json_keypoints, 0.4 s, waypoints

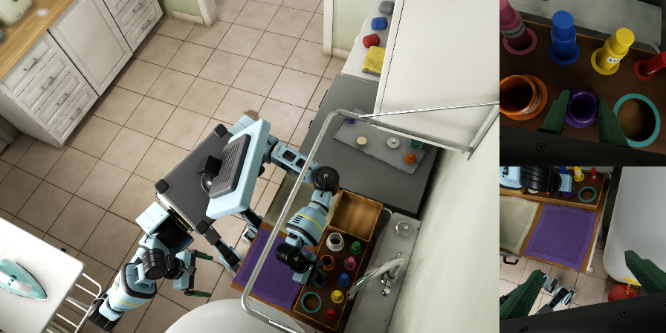R 340 -252 317, 42 40 -82, 69 -73 0, 110. L 589 24 72, 54 17 -82, 29 -96 0, 35. Base. Camera 800 -235 1596, -43 25 -87, 71 68 -16
{"right": {"points": [289.3, -299.3, 415.2, 294.9, -204.6, 317.1, 384.4, -298.9, 317.3]}, "left": {"points": [523.8, 4.3, 171.1, 597.3, -2.2, 72.5, 581.1, 50.5, 72.4]}, "base": [0.0, 0.0, 0.000]}

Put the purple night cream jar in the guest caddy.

{"right": {"points": [289.4, -299.3, 415.1, 295.0, -204.6, 317.0, 384.5, -298.9, 317.2]}, "left": {"points": [523.9, 4.3, 170.2, 599.4, -8.9, 71.5, 579.0, 57.2, 71.4]}}
